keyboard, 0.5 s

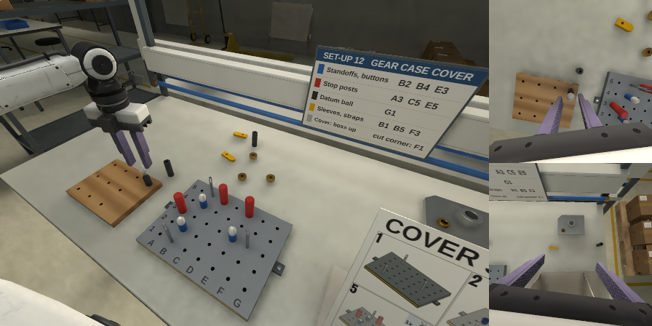R 445 189 136, 19 95 23, 77 0 -64, 128. L -288 389 435, 0 100 0, 98 0 -19, 39. Base. Camera 498, 0 67 74, 100 0 0

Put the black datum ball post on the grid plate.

L> d1 f50 w1
